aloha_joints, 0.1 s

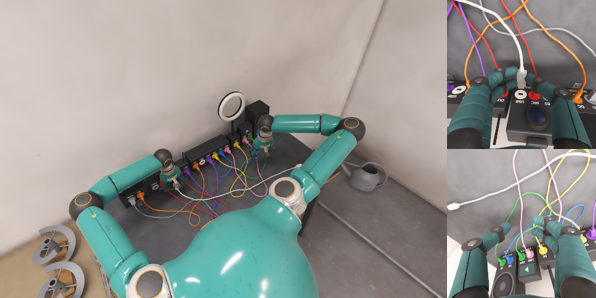R joints 99 113 -80 128 96 -75 -27, 381 -401 144, 13 -6 -99, 41 91 0, 34, tips 0 -26 146, 12 25 147, -12 25 146. L joints 112 42 -84 96 91 -76 -12, 502 8 102, 11 -7 -99, 2 100 -6, 11, tips 0 14 145, 12 -14 146, -12 -14 146. Torso joints 429. Base. Camera -177 134 994, 60 -35 -72, -56 -83 -6
[1.962, 0.736, -1.474, 1.682, 1.593, -1.320, -0.215, 0.09, 0.000, 0.014, 0.145, 0.012, -0.014, 0.146, -0.012, -0.014, 0.146, 1.721, 1.967, -1.405, 2.242, 1.668, -1.302, -0.465, 0.27, 0.000, -0.026, 0.146, 0.012, 0.025, 0.147, -0.012, 0.025, 0.146, 0.429, 0.000, 0.000, 0.000]

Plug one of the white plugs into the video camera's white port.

[1.962, 0.734, -1.474, 1.680, 1.593, -1.320, -0.216, 0.00, 0.000, -0.006, 0.135, 0.012, 0.003, 0.138, -0.012, 0.004, 0.139, 1.721, 1.967, -1.405, 2.241, 1.669, -1.301, -0.467, 0.27, 0.000, -0.026, 0.146, 0.012, 0.025, 0.147, -0.012, 0.024, 0.147, 0.429, 0.001, 0.004, 0.000]
